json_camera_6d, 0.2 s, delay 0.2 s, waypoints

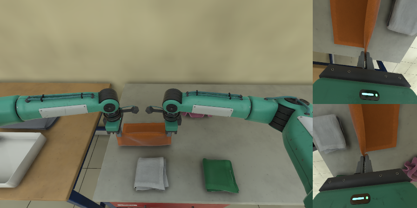R 59 138 658, -1 72 69, -1 -69 72, 4. L -174 139 655, 1 72 69, 0 69 -72, 4. Base. Head 0 46. Camera 1483, 0 -70 -72
{"right": {"position": [0.059, 0.138, 0.658], "rotation": [-1.000, 0.003, -0.014, -0.012, -0.693, 0.721], "gripper": 0.004}, "left": {"position": [-0.174, 0.139, 0.655], "rotation": [1.000, -0.008, -0.003, 0.003, 0.689, -0.725], "gripper": 0.004}, "base": [0.000, 0.000, 0.000], "head": [-0.002, 0.799]}

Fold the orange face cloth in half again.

{"right": {"position": [0.059, 0.116, 0.679], "rotation": [-1.000, 0.003, -0.014, -0.012, -0.653, 0.757], "gripper": 0.003}, "left": {"position": [-0.174, 0.117, 0.676], "rotation": [1.000, -0.008, -0.003, 0.003, 0.649, -0.761], "gripper": 0.003}, "base": [-0.001, 0.000, 0.000], "head": [-0.002, 0.799]}
